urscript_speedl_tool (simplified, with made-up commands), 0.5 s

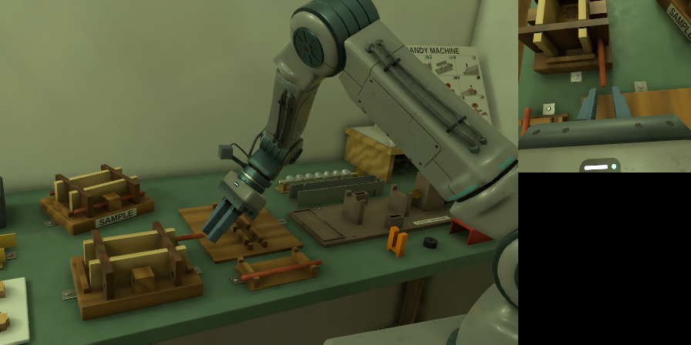R -59 471 865, -57 78 -27, -43 0 90, 24. Base. Camera 1377, 3 36 93, 100 -8 0

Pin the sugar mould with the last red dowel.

speedl(in_tool([-0.003, 0.000, -0.003, 0.00, 0.00, 0.00]), a=5)
rq_move(255)
set_base([0.000, 0.000, 0.000])
